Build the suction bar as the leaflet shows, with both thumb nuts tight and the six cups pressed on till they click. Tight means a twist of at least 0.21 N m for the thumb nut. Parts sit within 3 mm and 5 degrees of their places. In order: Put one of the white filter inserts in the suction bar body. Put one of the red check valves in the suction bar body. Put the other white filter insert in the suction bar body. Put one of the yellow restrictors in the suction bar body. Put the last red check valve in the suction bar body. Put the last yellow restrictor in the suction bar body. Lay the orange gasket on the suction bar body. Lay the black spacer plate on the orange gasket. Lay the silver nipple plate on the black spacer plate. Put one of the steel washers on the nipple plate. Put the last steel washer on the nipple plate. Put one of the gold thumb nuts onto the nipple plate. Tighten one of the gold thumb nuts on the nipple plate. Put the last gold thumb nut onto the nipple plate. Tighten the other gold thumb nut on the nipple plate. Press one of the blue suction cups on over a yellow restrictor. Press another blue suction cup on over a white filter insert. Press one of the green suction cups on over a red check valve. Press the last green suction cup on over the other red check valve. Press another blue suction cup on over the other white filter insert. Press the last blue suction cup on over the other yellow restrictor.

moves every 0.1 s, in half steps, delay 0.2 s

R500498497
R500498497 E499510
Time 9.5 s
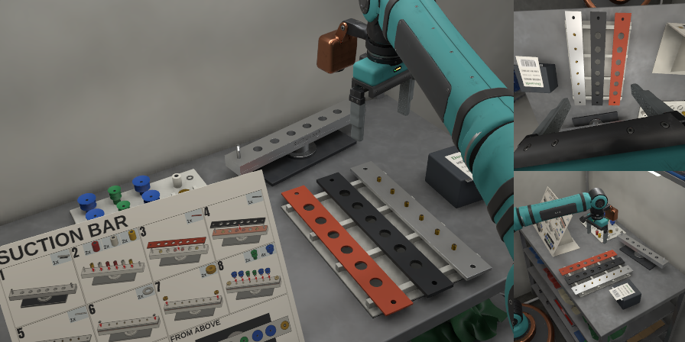C536 R549648486500600500423500436110

E498536
E496570
E494599
E493611
E494600
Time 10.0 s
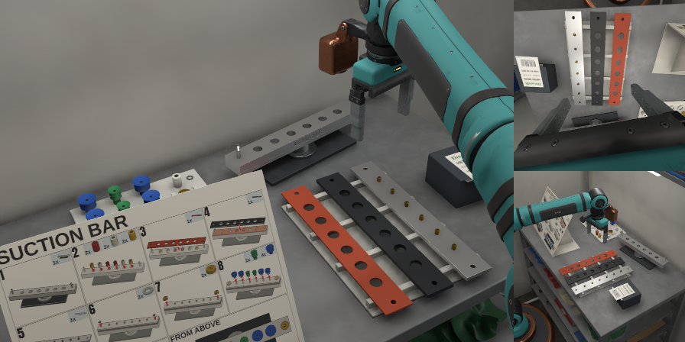C536 R549648486500600500423500436110

E496570
hold
hold
hold
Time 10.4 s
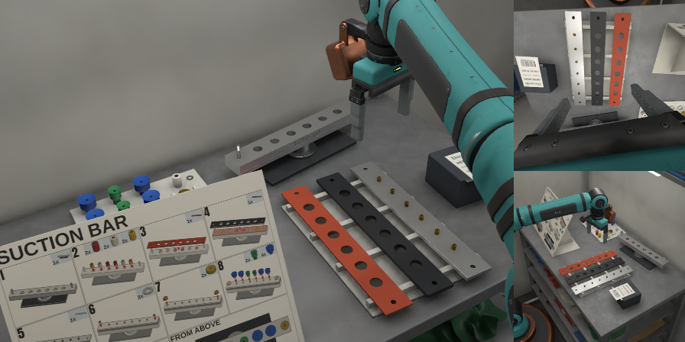C536 R549648486500600500423500436110

hold
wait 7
R499496494
hold
hold
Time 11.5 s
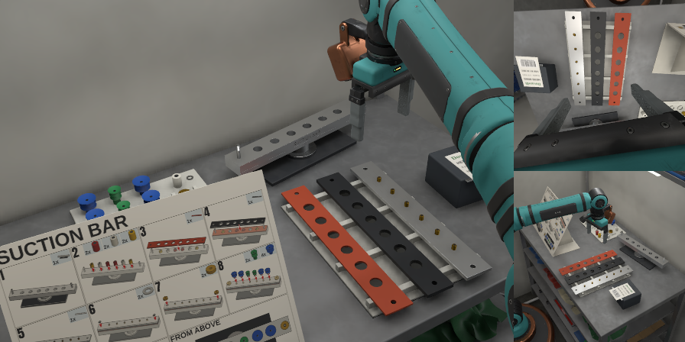C536 R549648486500600500423500436110

R510502464495508506500
R519508430490518512500
R533512385481528520500
R539514358478536526500
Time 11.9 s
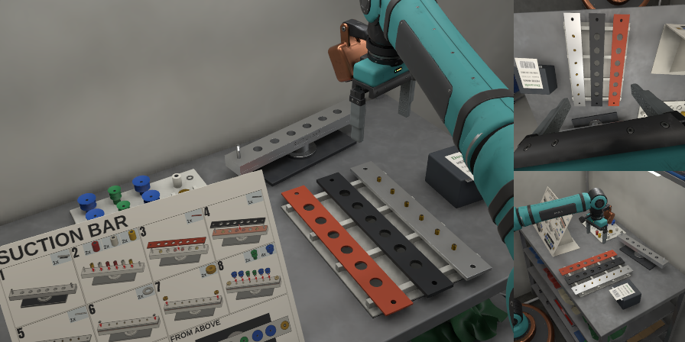C536 R550648482497600498421496439110

R543518346472540529500
R543520343472542529500
R544520342470542529500
R542518345471540528500
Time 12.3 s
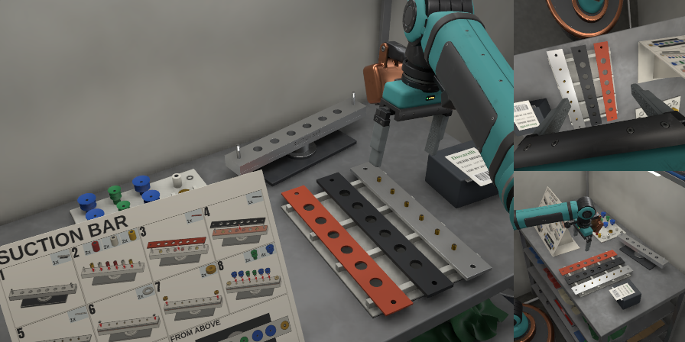C536 R557651458480597486412476459110

R536516364475536527500
R528512391481528521500
R519506433486516513500
R510502467
